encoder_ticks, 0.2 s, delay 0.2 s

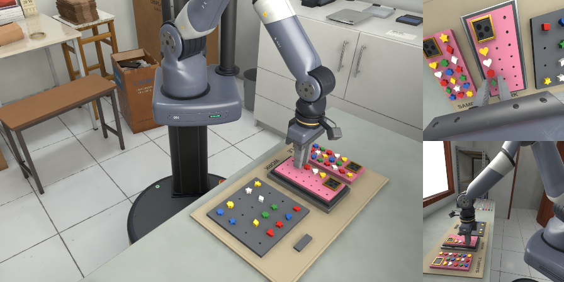R joints -40 47 90 0 43 -1, 408 296 871, 0 0 -100, 67 -75 0, 21. Torso joints 532. Base. Camera 1116 5 1470, -80 6 -59, 8 100 -1
1588,2580,3068,2044,2543,2037,21,532,0,0,2048

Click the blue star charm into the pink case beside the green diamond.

1615,2557,3066,2045,2568,2004,15,533,0,0,2048
